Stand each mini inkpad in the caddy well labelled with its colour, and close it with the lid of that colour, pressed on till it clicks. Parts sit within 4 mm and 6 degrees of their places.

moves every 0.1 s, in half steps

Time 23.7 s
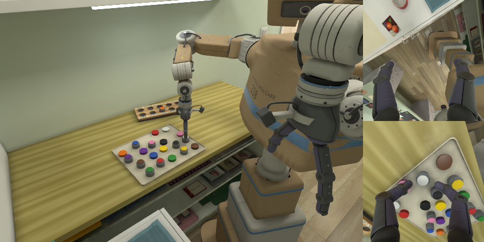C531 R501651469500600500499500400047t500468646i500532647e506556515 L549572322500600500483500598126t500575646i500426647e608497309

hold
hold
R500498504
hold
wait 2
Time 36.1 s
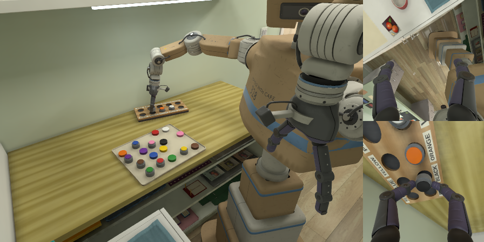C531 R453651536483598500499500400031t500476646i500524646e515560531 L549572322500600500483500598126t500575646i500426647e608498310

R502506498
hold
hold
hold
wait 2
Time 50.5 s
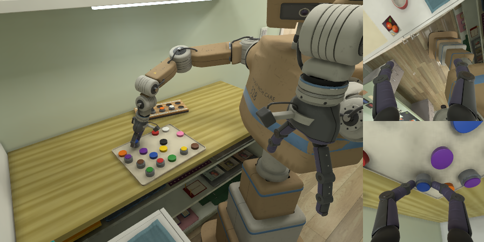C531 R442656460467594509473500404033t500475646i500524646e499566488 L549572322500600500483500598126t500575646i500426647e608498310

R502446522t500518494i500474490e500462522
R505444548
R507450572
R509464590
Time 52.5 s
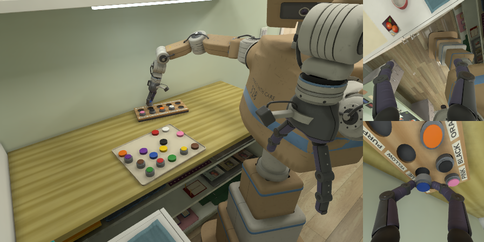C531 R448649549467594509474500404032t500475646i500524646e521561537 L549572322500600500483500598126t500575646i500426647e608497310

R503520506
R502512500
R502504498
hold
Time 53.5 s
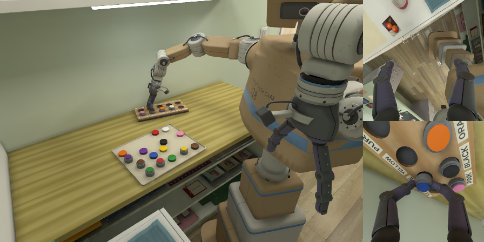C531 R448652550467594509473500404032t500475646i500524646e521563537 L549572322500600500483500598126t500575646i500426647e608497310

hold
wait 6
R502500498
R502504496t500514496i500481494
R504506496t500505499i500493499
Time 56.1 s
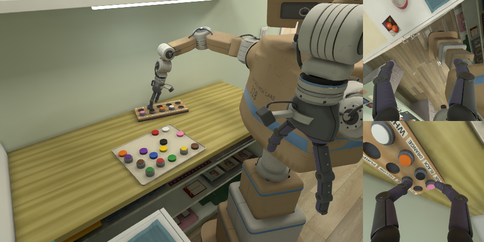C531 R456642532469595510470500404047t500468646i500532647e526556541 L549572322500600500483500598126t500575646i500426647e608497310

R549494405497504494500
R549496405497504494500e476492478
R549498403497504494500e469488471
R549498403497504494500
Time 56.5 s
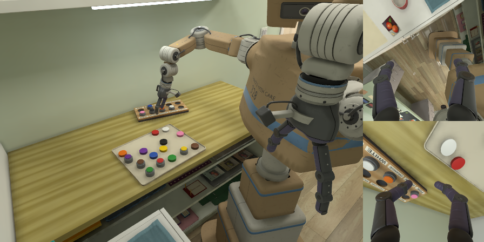C531 R467641512472596509468500405047t500468646i500532647e522555537 L549572322500600500483500598126t500575646i500426647e608497310

R549498405497504494500
R551498403497504494500e454480444
R551498403497504494500e451466430
R549496405498506496500e452468422
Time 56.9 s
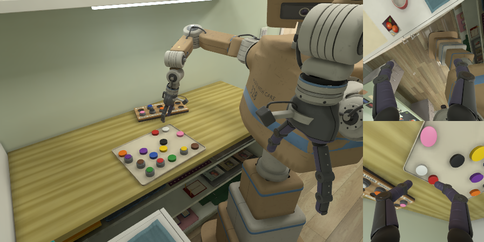C531 R477641491476597509465500406047t500468646i500532647e512550526 L549572322500600500483500598126t500575646i500426647e608498310

R549498405498506496500e456476420
R549498407497504494500e461476409
R549502405497504494500e464482403
R547506407498504496500e471498404
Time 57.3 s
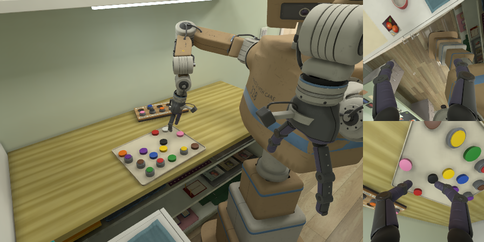C531 R488641467479597509461500408047t500468646i500532647e503545506 L549572322500600500483500598126t500575646i500426647e608497310

R548512411497504494500e477508408
R543522422497504494500
R534526436498504496500
R524528457498504496500
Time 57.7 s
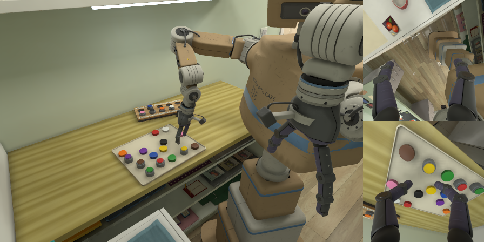C531 R497646450483598509458501409047t500468646i500532647e499549487 L549572322500600500483500598126t500575646i500426647e608497310

R514524477
R507518489
R504510496498502500500
hold
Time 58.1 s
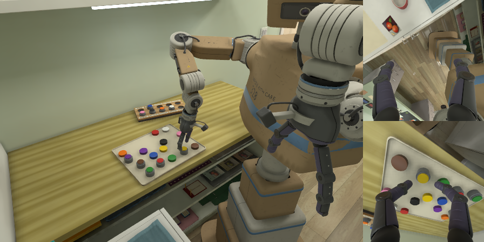C531 R499650446484598508457500410047t500468646i500532647e499553483 L549572322500600500483500598126t500575646i500426647e608497310

hold
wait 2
R502498504
R501500506
R501500506
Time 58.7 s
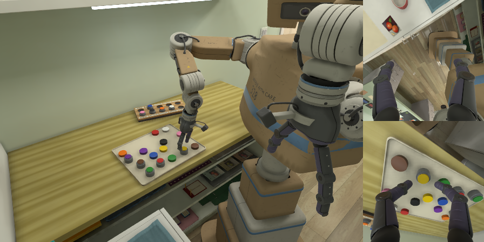C531 R499651446484598508457500410047t500468646i500532647e499553483 L549572322500600500483500598126t500575646i500426647e608497310

hold
hold
R502516504
R502534504t500505500i500495500
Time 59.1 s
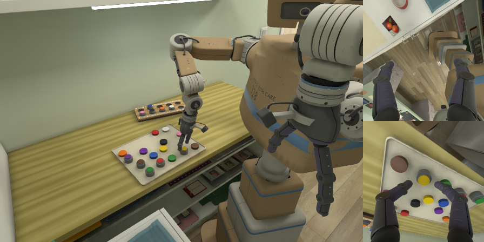C531 R499653447484598508456500410047t500468646i500532647e499554484 L549572322500600500483500598126t500575646i500426647e608497310

R500532502
R502520502t500505500i500495500
R502508502t500505500i500495500
Rt500505500i500495500
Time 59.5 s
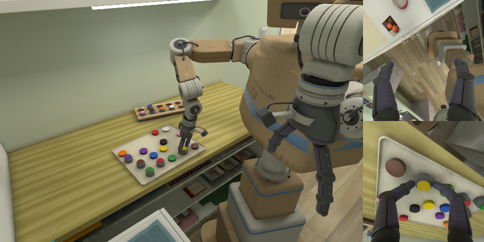C531 R499658447484598508457500410035t500474646i500526647e498558483 L549572322500600500483500598126t500575646i500426647e608497310

R502498502t500505500i500495500
R502496502t500503499i500494498
R502488502t500510497i500484495
R500476502t500516494i500475490
R499458508t500518493i500475490
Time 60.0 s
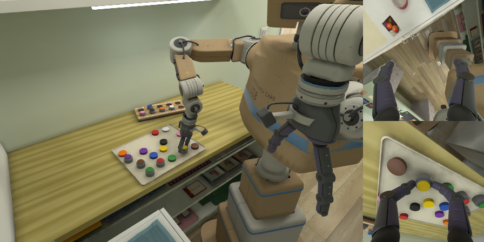C531 R499655447484598508457500410032t500476646i500524646e498557483 L549572322500600500483500598126t500575646i500426647e608497310

R496446520t500518493i500474490
R486446546e507454554
R477452569e514456577
R472462589
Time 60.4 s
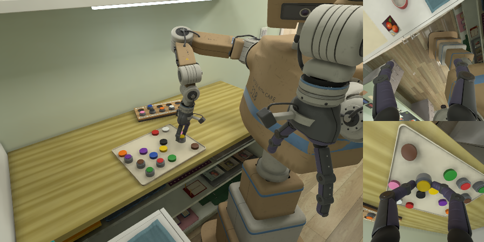C531 R495644456484598507457500410031t500476645i500524646e500548495 L549573322500600500483500598126t500575646i500426647e608498310

R469476597
R467486598
R467494598
R467496600
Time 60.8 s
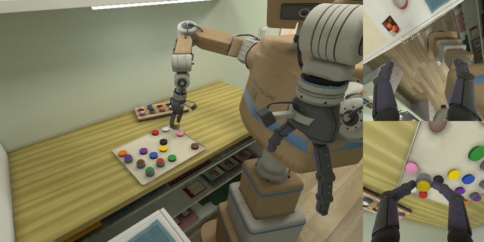C531 R488641477484599507457500410031t500476645i500524646e508547517 L549572322500600500483500598126t500575646i500426647e608498310

R469496597e546502578
R469498597e544504564
R467498598e546506560
R467498598
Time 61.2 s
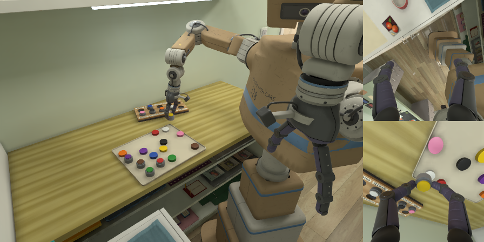C531 R481641498485599507457499410031t500476645i500524646e518548533 L549572322500600500483500598126t500575646i500426647e608498310

R467496596
R467498598
R467498598
R467498598
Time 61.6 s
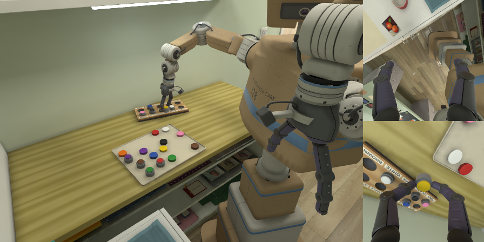C531 R474641520485599507457499410031t500476645i500524646e526551541 L549572322500600500483500598126t500575646i500426647e608498310

R467498598
R467502598
R469506595e494520499
R472512585
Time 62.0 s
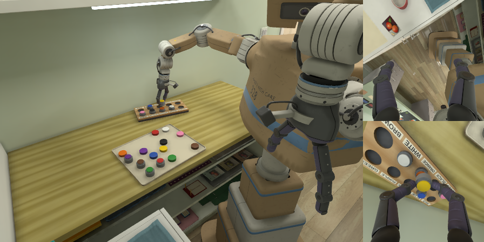C531 R466643541484599507457499410031t500476645i500524646e527554542 L549572322500600500483500598126t500575646i500426647e608497310

R475520575
R479524554502498502500
R487528535
R494528517
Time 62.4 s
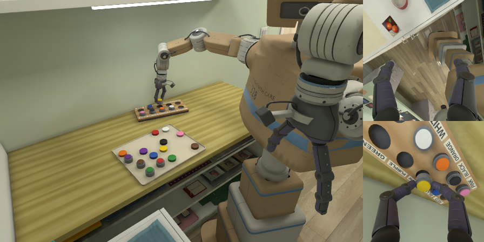C531 R462649555484599507457500410031t500476645i500524646e522558538 L549572322500600500483500598126t500575646i500426647e608497309

R498520504
R502512500
R502506496
hold
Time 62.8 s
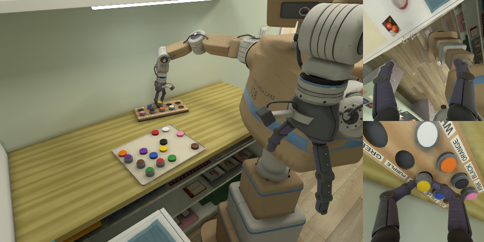C531 R462653556484598507457500410031t500476645i500524646e521561537 L549572322500600500483500598126t500575646i500426647e608497309

hold
hold
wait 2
R504494496
hold
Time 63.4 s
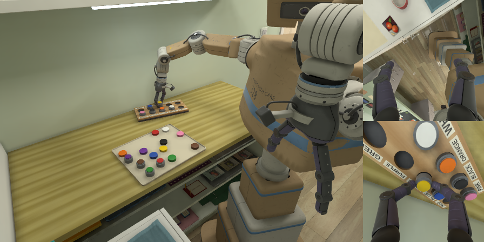C531 R461652555484598507457500410031t500476645i500524646e521560537 L549572322500600500483500598126t500575646i500426647e608497309

R504494496
R504496498
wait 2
R502500500
R502504500t500513496i500480494
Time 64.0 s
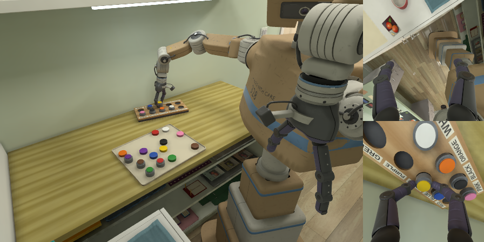C531 R462653555484598507457500410031t500476645i500524646e521561537 L549572322500600500483500598126t500575646i500426647e608497309

R502506498t500505499i500493499
R502508498t500499500i500501500
R502506498t500497500i500503500
Rt500495500i500504500
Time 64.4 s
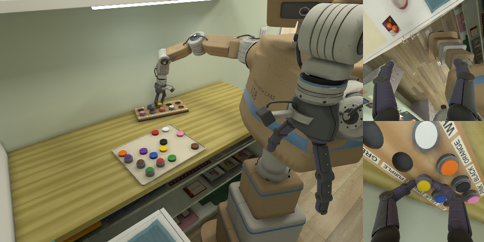C531 R461655555484598507457500410034t500475646i500526647e521562537 L549572322500600500483500598126t500575646i500426647e608497309

hold
Ri500502500
Rt500498500i500502500
hold
Rt500497500i500503500
R502486500
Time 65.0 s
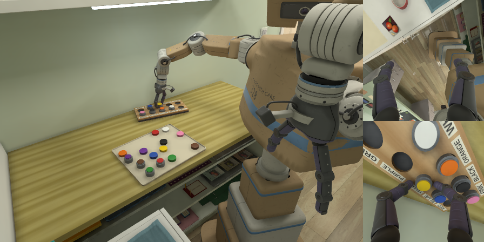C531 R461655555484598507457500410044t500469646i500530647e521562537 L549572322500600500483500598126t500575646i500426647e608497309

R504472498
R505458485
R505448471
R509450445500500502500
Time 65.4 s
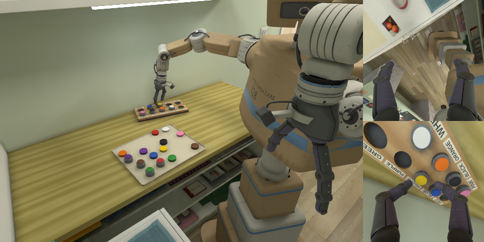C531 R462648552484598507457500410047t500468646i500532647e523558539 L549572322500600500483500598126t500575646i500426647e608497309

R510458417
R513472402502498502500
R514482392502498504500
R513490390500498504500
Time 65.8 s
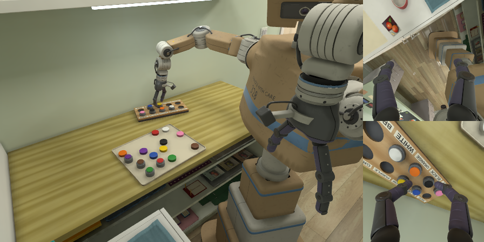C531 R463641533481598509458500409047t500468646i500532647e525555540 L549572322500600500483500598126t500575646i500426647e608497310

R514494392500498502500
R514496392500498502500
R514496392500498504500
R514496392500498504500
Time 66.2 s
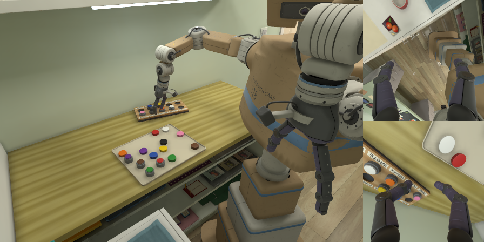C531 R466641509478597510459500409047t500468646i500532647e519554534 L549572322500600500483500598126t500575646i500426647e608497310

R514498392500498502500e454492444
R514498392500498502500e454488436
R514496394500498502500e455480426
R514496394500498504500e456484416
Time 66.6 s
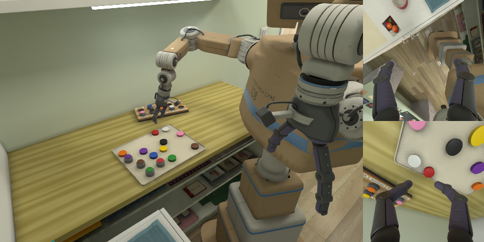C531 R468641486476597510461500408047t500468646i500532647e509552520 L549572322500600500483500598126t500575646i500426647e608498310

R514496394500498504500e461480409
R514498394500496504500e466480401
R512498396
R512498394500498502500e480494395
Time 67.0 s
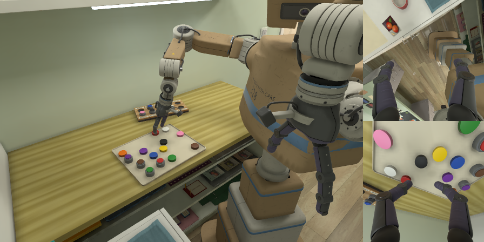C531 R470641465473596511462500407047t500468646i500532647e501548499 L549572322500600500483500598126t500575646i500426647e608497310

R514502394500498504500e489490389
R514506392500498504500e497498386
R512512400500498504500
R512520414500498504500
